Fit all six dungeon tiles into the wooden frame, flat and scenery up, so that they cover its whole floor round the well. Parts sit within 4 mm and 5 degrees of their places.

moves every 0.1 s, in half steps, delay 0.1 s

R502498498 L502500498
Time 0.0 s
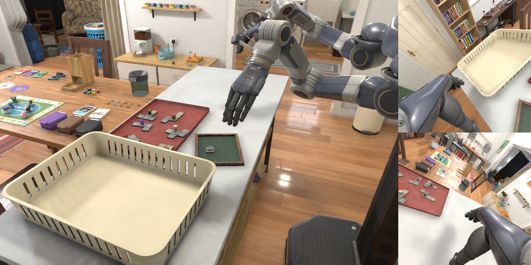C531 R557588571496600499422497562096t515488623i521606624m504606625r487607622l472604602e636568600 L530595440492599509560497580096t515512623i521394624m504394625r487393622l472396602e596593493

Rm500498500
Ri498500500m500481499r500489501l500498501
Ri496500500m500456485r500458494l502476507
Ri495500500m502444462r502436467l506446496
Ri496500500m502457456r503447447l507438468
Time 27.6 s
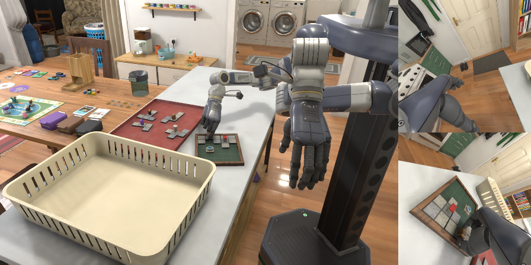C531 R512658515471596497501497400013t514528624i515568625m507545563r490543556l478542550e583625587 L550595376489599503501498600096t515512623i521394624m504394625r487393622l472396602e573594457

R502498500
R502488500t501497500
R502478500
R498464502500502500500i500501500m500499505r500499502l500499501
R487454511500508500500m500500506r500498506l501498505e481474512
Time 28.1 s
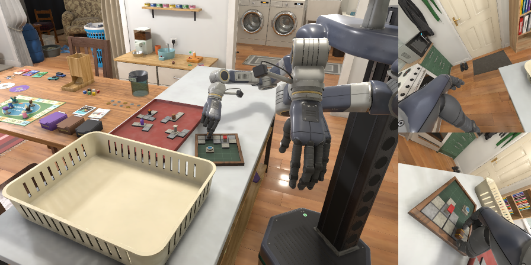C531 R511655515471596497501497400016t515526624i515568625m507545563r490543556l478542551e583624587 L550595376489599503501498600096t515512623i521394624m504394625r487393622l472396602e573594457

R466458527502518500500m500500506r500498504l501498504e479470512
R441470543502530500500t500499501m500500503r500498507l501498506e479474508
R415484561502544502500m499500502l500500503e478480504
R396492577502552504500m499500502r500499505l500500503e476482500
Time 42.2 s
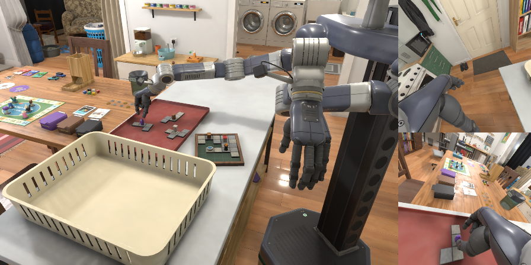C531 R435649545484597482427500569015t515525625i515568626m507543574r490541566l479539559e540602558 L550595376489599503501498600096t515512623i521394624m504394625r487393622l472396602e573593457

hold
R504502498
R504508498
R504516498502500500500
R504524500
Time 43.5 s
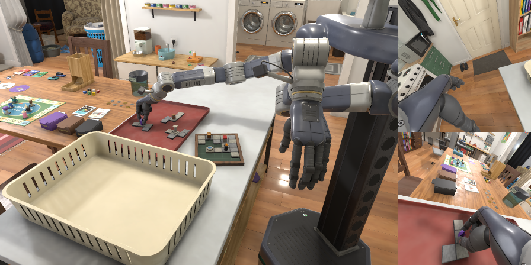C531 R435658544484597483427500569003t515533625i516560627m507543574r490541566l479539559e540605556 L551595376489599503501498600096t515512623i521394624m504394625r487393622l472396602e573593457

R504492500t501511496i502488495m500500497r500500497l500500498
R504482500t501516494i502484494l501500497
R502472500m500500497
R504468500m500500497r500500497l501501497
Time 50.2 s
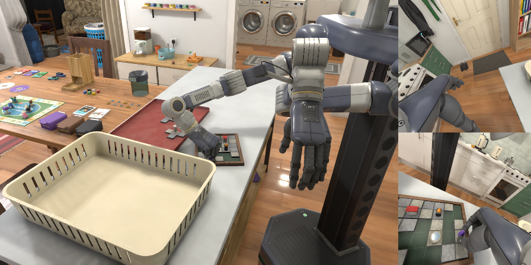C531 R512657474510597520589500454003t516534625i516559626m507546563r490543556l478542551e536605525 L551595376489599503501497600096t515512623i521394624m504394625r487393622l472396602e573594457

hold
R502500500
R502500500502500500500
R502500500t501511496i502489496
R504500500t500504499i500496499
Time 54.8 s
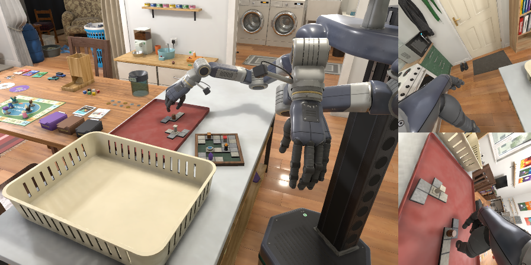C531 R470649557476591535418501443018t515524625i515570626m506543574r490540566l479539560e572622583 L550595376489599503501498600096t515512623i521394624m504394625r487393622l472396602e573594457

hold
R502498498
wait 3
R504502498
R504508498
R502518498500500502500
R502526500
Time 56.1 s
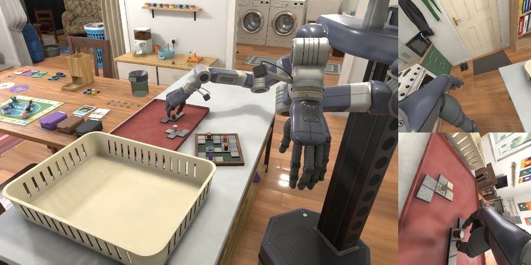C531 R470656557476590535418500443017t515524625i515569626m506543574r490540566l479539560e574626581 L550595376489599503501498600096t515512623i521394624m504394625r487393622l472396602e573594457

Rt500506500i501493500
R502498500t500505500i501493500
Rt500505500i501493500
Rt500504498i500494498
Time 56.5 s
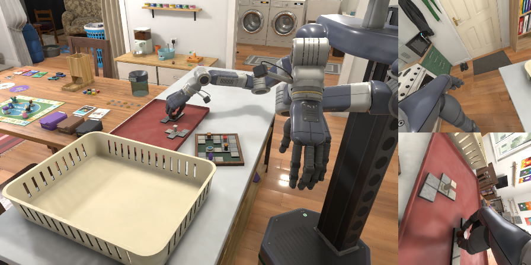C531 R470658557476590535418500443007t515530625i516561627m506543574r490540566l479539560e574627581 L550595376489599503501498600096t515512623i521394624m504394625r487393622l472396602e573594457

R502492500t500510497i501489496m500500498r500501498l500501498
R502484500t501516494i502485493m500500497r500500497l501500497
R502474500e493486509
R504468498t502517495i503485495m500500497r500500497l501500497e491482509
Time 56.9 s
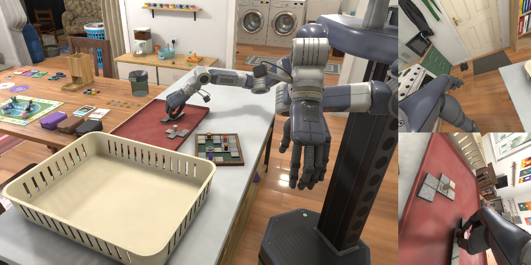C531 R470657557476590535418500443006t515531625i516559626m506544572r490540564l479539558e574626581 L550595376489599503501498600096t515512623i521394624m504394625r487393622l472396602e573594457

R504472498m500500497r500500497e493486507
R502480498m500500497l500500497
R502490500i502484494m500500497r500500497l500500498
R502494500
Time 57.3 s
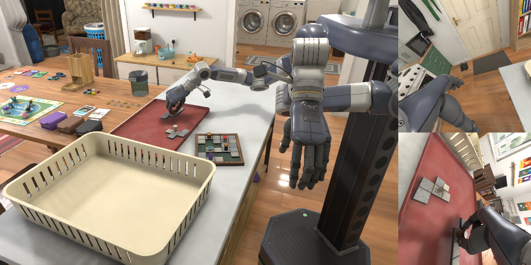C531 R470652557476590535418500443005t515532624i517560626m507544569r490540561l479539555e573624582 L551595376489599503501498600096t515512623i521394624m504394625r487393622l472396602e573594457

Rm500500497r500501497l500501498
hold
R502496498m500500497l500501498
R502490498r499501499
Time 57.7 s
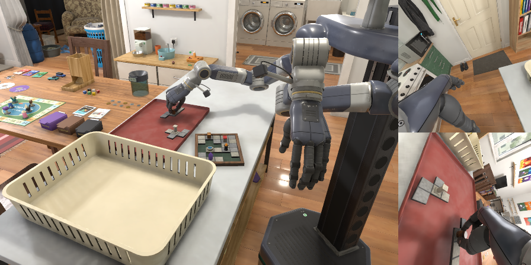C531 R470651557476590535418500443005t515532624i516559626m507544566r490540558l479540553e573623583 L550595376489599503501498600096t515512623i521394624m504394625r487393622l472396602e573594457

R504480498
R508470495500498500500m500501498l500501499
R511464489500494500500r500501499
R520470478500482502500
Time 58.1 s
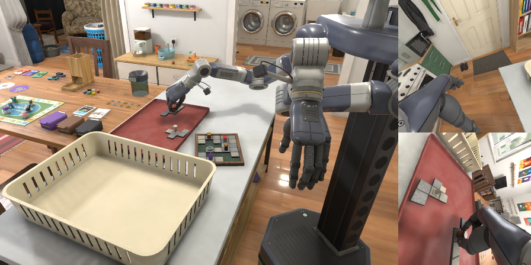C531 R471648556476590535418500443005t515532624i516559626m507544564r490541557l478541552e572622583 L550595376489599503501498600096t515512623i521394624m504394625r487393622l472396602e573594457

R533482463500470502500
R550494446500456502500r500502499
R560498431500444502500e529510510
R568498424500436502500e527508508
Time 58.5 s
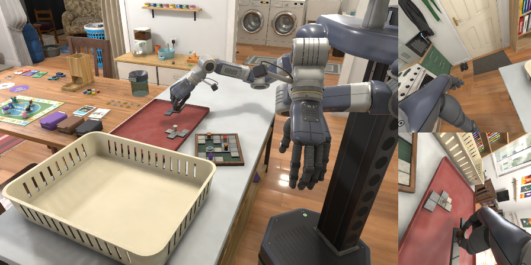C531 R477644548467590529432499426005t515532624i516559626m507545562r490542556l478541551e575623585 L550595376489599503501498600096t515512623i521394624m504394625r487393622l472396602e573594457

R572498420500432502500e518508504
R573500416498430502500e510508499
R573502414498430502500e502506496
R571500416498430502500
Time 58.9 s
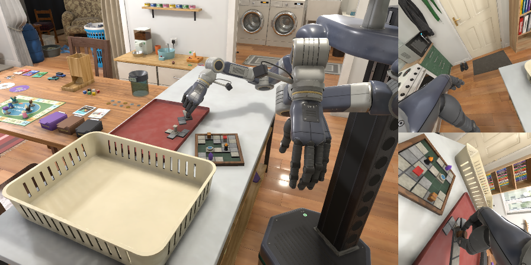C531 R491644531455589510476498403005t515532624i516559626m507545562r490543556l478541551e580625586 L551595376489599503501497600096t515512623i521394624m504394625r487393622l472396602e573594457

R571500416498430502500
R569500416498430500500
R569502416498430500500e460492483
R569502416498430500500e452488480
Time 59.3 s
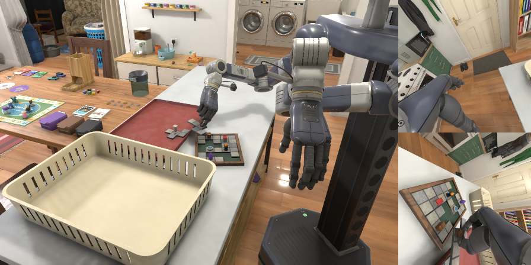C531 R506644512455588485528498404005t515532624i516559626m507545562r490543556l478541551e577626583 L550595376489599503501498600096t515512623i521394624m504394625r487393622l472396602e573594457

R567500416498430500500e446490472
R562500423498436500500e443490465
R554502431498444500500e447490462
R544514446498456500500e461496465
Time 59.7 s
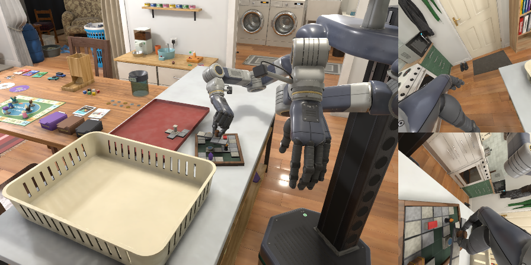C531 R521644493468587463572497430005t515532624i516559626m507545562r490543556l478541551e567623578 L550595376489599503501498600096t515512623i521394624m504394625r487393622l472396602e573594457

R531524461498468500500e476504472
R518532478498482498500e490510481
R509534489498492498500
R506526496
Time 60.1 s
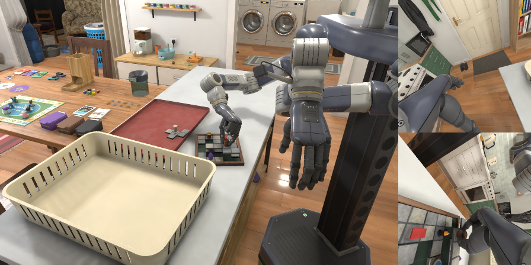C531 R528649484479587455587496451005t515532624i516559626m507545562r490543556l478541551e561624572 L550595376489599503501497600096t515512623i521394624m504394625r487393622l472396602e573594457

R504516498
R502508500
hold
hold
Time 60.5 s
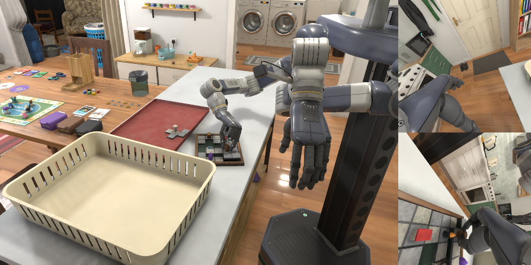C531 R528654483480587455587495452005t515532624i516559626m507545562r490543556l478541551e562626571 L550595376489599503501498600096t515512623i521394624m504394625r487393622l472396602e573594457

hold
R502500500502498502500
R502504500
R502506500502498502500
R502506500502498502500
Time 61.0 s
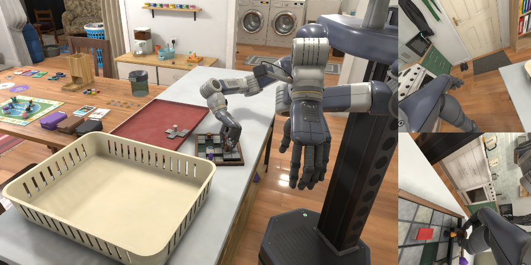C531 R528654483479587455588496452005t515532624i516559626m507545562r490543556l478541551e562626571 L550595376489599503501498600096t515512623i521394624m504394625r487393622l472396602e573594457

R502506500
R502508500
R502506498
R502504498
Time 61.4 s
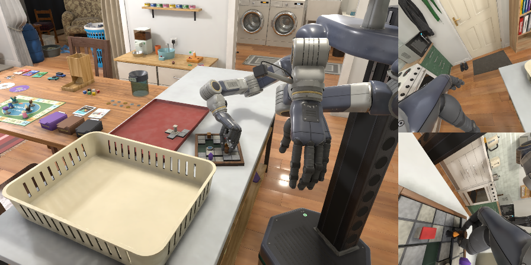C531 R528656484479587456588497453005t515532624i516559626m507545562r490543556l478541551e562626571 L550595376489599503501497600096t515512623i521394624m504394625r487393622l472396602e573594457

R504502500
hold
hold
hold
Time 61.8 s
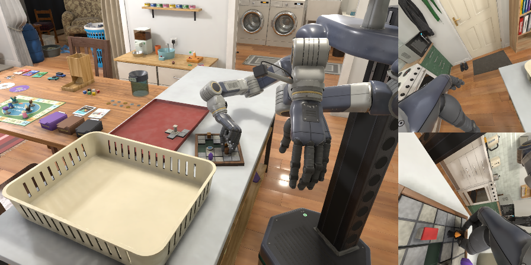C531 R528657484479587456588497453005t515532624i516559626m507545562r490543556l478541551e563627571 L550595376489599503501498600096t515512623i521394624m504394625r487393622l472396602e573594457

R502500500
R502502500500500502500
R502502500t503515495
R502502500498500502500t502512497i501488496
Rt500504499i500496499
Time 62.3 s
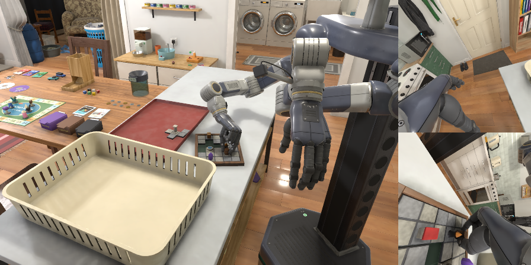C531 R528658484478587456588498453006t516532624i516559626m507545562r490543556l478541551e563627571 L550595376489599503501497600096t515512623i521394624m504394625r487393622l472396602e573594457

Rt499499500i500501500
Rt500498500i500502500
Rt500497500i500503500
Rt500496500i500504500
Rt500495500i500507500m500499505r500498504l500500503
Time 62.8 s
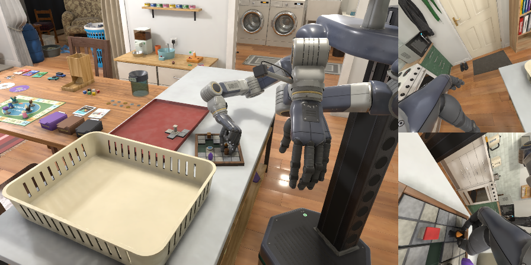C531 R528658484478587455588498453009t515529625i516562626m507545562r490543556l478541551e563627571 L550595376489599503501498600096t515512623i521394624m504394625r487393622l472396602e573594457

Rt500498500m500499504r500499503l500499503
Rt500499500i499503499m500499508r500498507l501498506
Rm500500505r500499504l500499504
R504498498m500500506r500500504l500500503
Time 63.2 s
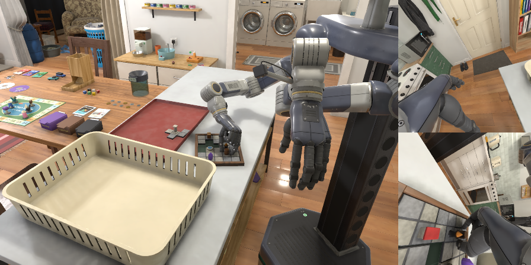C531 R528658484478587455588498453016t515526625i515568626m507544567r490542559l478540554e563627571 L550595376489599503501498600096t515512623i521394624m504394625r487393622l472396602e573594457

R504488498m500499503r500500502l500500502
R502478500t500499500i500501500m499500502r500500502
R500464502500504498500m499500502
R496456502499508494500r500500502l501500501e487478507
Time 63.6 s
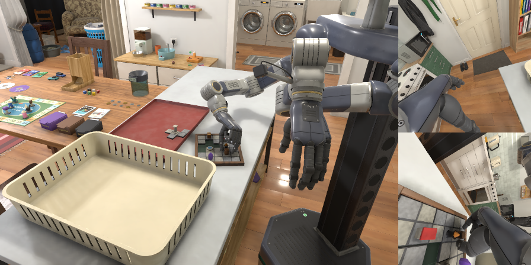C531 R528656484478587455588498453015t515525625i515568625m507543573r490541564l478540558e563627571 L550595376489599503501498600096t515512623i521394624m504394625r487393622l472396602e573594457

R491462507501516490500r500499501
R481472514501528484500r500499501
R472484522500544476500r500499501l500499501
R466494527501556470500
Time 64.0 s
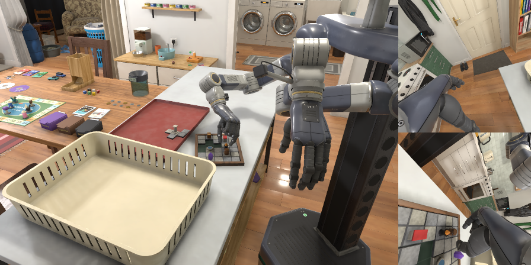C531 R526648485479589458581492442017t515525625i515569625m506543574r490541565l479540559e562624573 L551595376489599503501497600096t515512623i521394624m504394625r487393622l472396602e573594457

R460498529503562468500e521506516
R458496530503566468500e522502518
R458496532505570469500e522502518
R458496532506570471500e522500518
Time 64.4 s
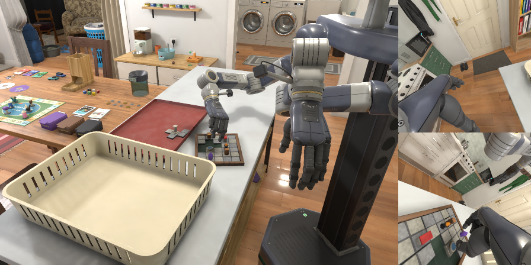C531 R517647492485594468543477413017t515525625i515569625m506543574r490540566l479539560e567625576 L550595376489599503501498600096t515512623i521394624m504394625r487393622l472396602e573594457

R458496532506570475500e517496517
R457496532508572477500e511492517
R458496532510572479500e505488516
R458496530510572481500e499482514
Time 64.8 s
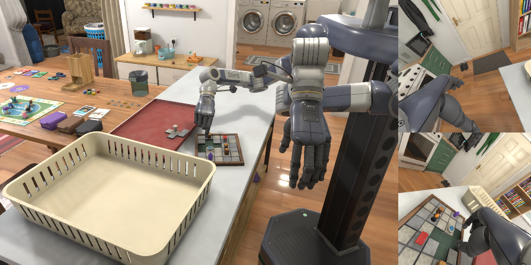C531 R507647500491598480487479403017t515525625i515569625m506543574r490540566l479539560e571624581 L550595376489599503501498600096t515512623i521394624m504394625r487393622l472396602e573594457

R458496530511574483500
R456496530513574485500
R458496530513574487500
R458496530515574491500
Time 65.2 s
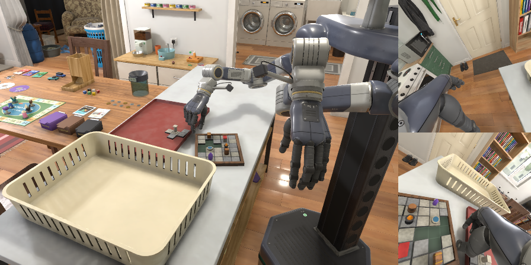C531 R498647508497600492436492424017t515525625i515569625m506543574r490540566l479539560e569620583 L551595376489599503501498600096t515512623i521394624m504394625r487393622l472396602e573594457

R458496530517574493500
R456496530518574495500e448472474
R457496532518574496500e443470467
R458496532520574498500e440470457
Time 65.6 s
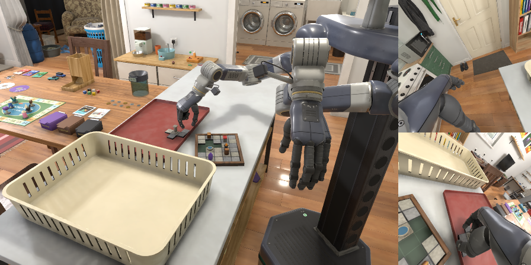C531 R488646515502600504405503469017t515525625i515569625m506543574r490540566l479539560e560615579 L550595376489599503501498600096t515512623i521394624m504394625r487393622l472396602e573594457

R460496529522572500500e441472449
R462498527522568502500e443472443
R468498523518558502500
R475500518514546503500
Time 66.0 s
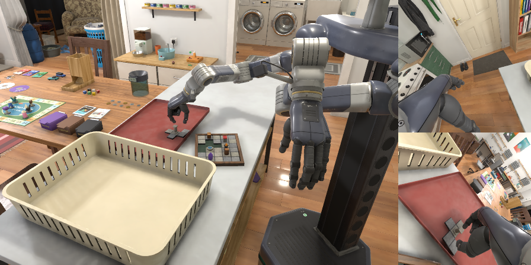C531 R479646522508598516403504523017t515525625i515569625m506543574r490540566l479539560e549609569 L550595376489599503501498600096t515512623i521394624m504394625r487393622l472396602e573594457

R487506513510530503500
R495512506506516501500
R500512502504506500500
R502508498
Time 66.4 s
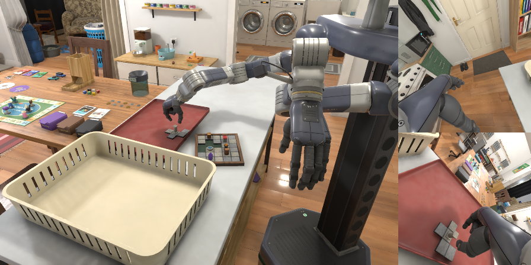C531 R475647526511597521411500546017t515525625i515569625m506543574r490540566l479539560e544608562 L550595376489599503501498600096t515512623i521394624m504394625r487393622l472396602e573594457

R502504500
hold
hold
hold
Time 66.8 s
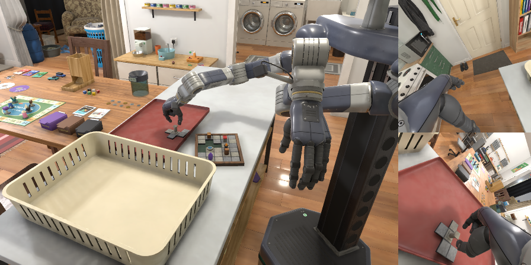C531 R474649526511597522411500546017t515525625i515569625m506543574r490540566l479539560e544608562 L550595376489599503501498600096t515512623i521394624m504394625r487393622l472396602e573594457

R504502498
R504508498
R504518498500502500500
R502524500
R502528498
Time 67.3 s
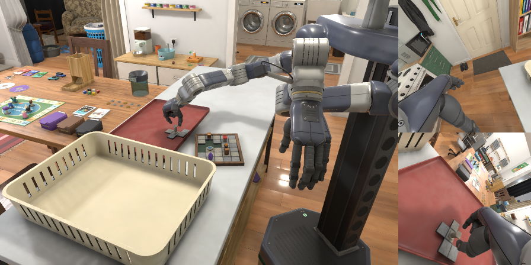C531 R475651526511597522412500547017t515525625i515569625m506543574r490540566l479539560e544610561 L550595376489599503501498600096t515512623i521394624m504394625r487393622l472396602e573594457

R502526498t500505500i500496500
R504520500t500506500
R504512500i500495500e500500500
Rt500505500i500495500
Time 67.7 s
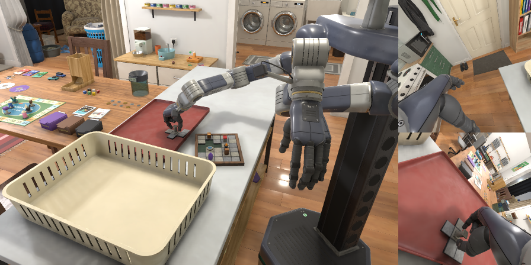C531 R475657526511597522412500547012t515528625i515567625m506543574r490540566l479539560e545612561 L550595376489599503501498600096t515512623i521394624m504394625r487393622l472396602e573594457

Rt500504500i500495500
Rt500505500i500495500
Rt500505500i501495500
Rt500505500i501495500
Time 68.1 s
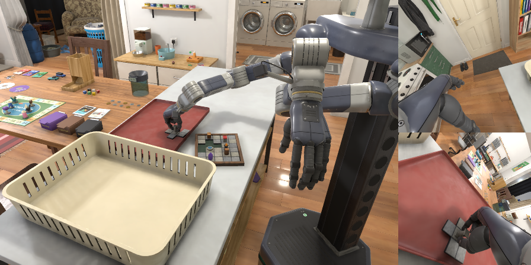C531 R475657525511597522412500547004t515533625i515562626m506543574r490540566l479539560e545612561 L550595376489599503501498600096t515512623i521394624m504394625r487393622l472396602e573594457

Rt500502499i500498499
R502492500t501507498i501493498m500500499r500500499l500501499
R502484500t501512496i502488496m500500497r500500497l501500497
R502474498t501515495i502486495
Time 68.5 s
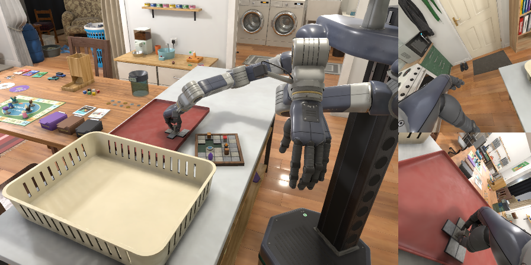C531 R475657525511597522412500547002t515534625i516560626m506543574r490540566l479539560e545612561 L550595376489599503501498600096t515512623i521394624m504394625r487393622l472396602e573594457

R502470498m500500497r500500497l501501497
R504472498t502516495i502486495m500500497r500500497l501500497
R504480500m500500497r500500497
R502488500m500500497r500500497l500500498
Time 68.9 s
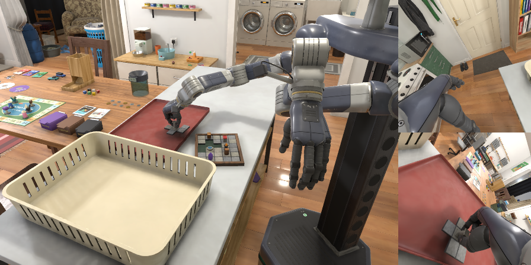C531 R475652525511597522412500547001t515535625i516559625m506544571r490540562l479540556e544610561 L550595376489599503501498600096t515512623i521394624m504394625r487393622l472396602e573594457

hold
Rm500500497r500501497l500500498
hold
Rm500500497l500501498
R504490500m500500497r499501498
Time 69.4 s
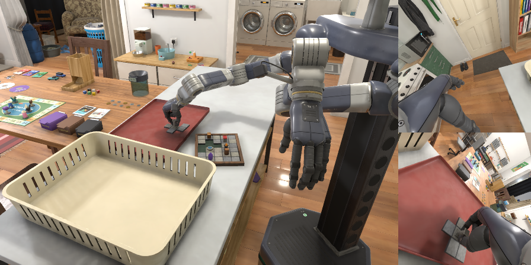C531 R475650525511597522412500547001t515536625i516559625m506544566r491541558l479539553e544609561 L550595376489599503501498600096t515512623i521394624m504394625r487393622l472396602e573594457

R504480498
R504470498500496500500
R506466496500490500500t502515495m500501499r500502499l500501499
R511476493500478502500e508490521
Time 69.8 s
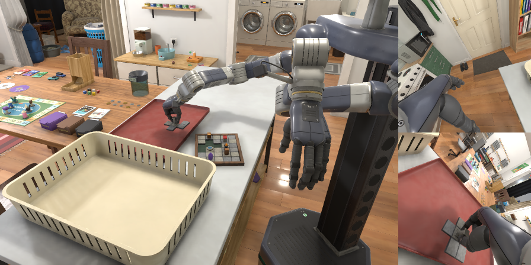C531 R475646525511597522411500545001t515536625i516559625m506544564r490541557l479541552e544608562 L550595376489599503501498600096t515512623i521394624m504394625r487393622l472396602e573594457

R517488491500462500500e517496533
R523494486500448500500e528506542
R527498482500438500500e536510549
R531498481498430500500e543510553
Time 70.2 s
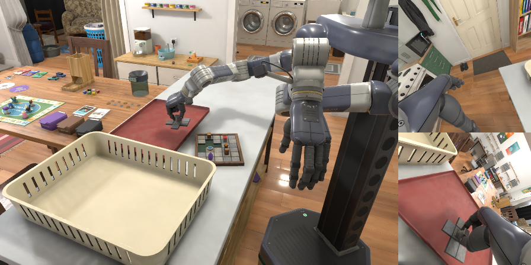C531 R478644523503597524401499515001t515536625i516559625m506545563r490543556l478541551e547607569 L550595376489599503501497600096t515512623i521394624m504394625r487393622l472396602e573594457

R531498481498428500500e544508550
R531498481500426500500e544504546
R531498481500426500500e542502541
R531498481498426500500e539500537
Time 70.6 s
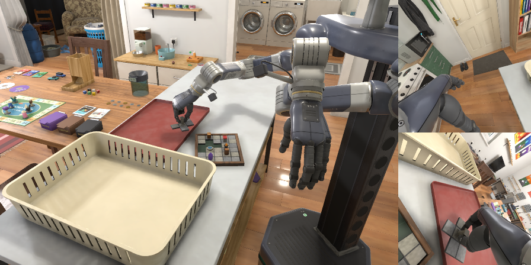C531 R484644519490597523408500461001t515536625i516559625m506545563r490543556l478541551e557609580 L550595376489599503501497600096t515512623i521394624m504394625r487393622l472396602e573593457

R531498481498426500500e533496531
R529498484500426500500e522492522
R529498484500426500500
R529498484498428500500
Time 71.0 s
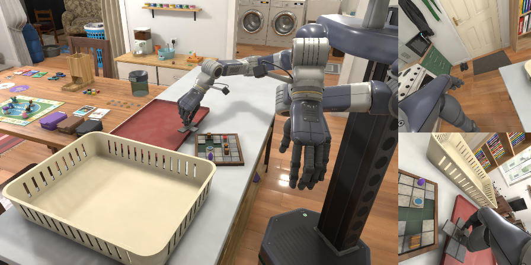C531 R490644515479597514443500418001t515536625i516559625m506545563r490543556l478541551e564608587 L551595376489599503501497600096t515512623i521394624m504394625r487393622l472396602e573594457

R529498484498426500500
R527498484500426500500
R527498482500426500500
R527498482500426498500e466492477
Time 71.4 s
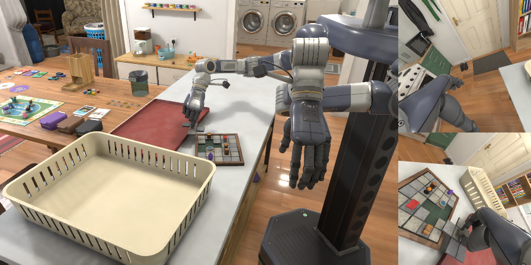C531 R495644511475597500494499400001t515536625i516559625m506545563r490543556l478541551e564609586 L550595376489599503501498600096t515512623i521394624m504394625r487393622l472396602e573594457

R527498484500426500500e459486471
R527498484500426500500e457486465
R529500482500426500500e452484460
R527498482502426500500e450478456
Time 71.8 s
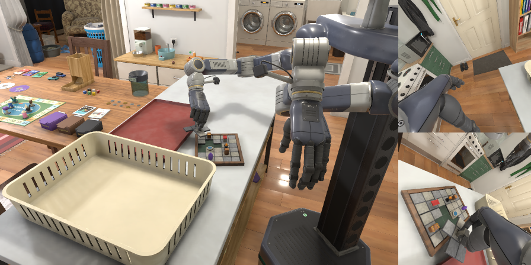C531 R501644507479597487549499413001t515536625i516559625m506545563r490543556l478541551e557607581 L550595376489599503501498600096t515512623i521394624m504394625r487393622l472396602e573593457

R525498482502426500500e450478450
R525498482500426500500e453480446
R525498482500428500500e457478445
R525498482502430500500e461476445
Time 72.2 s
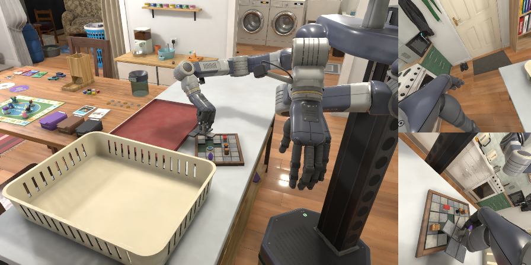C531 R506644502489597477588499452001t515536625i516559625m506545563r490543556l478541551e547603571 L550595376489599503501498600096t515512623i521394624m504394625r487393622l472396602e573594457

R523502484502436500500e464464451
R519510486500448500500e473468460
R513520489500462500500e481480467
R509530493500478502500e488490479
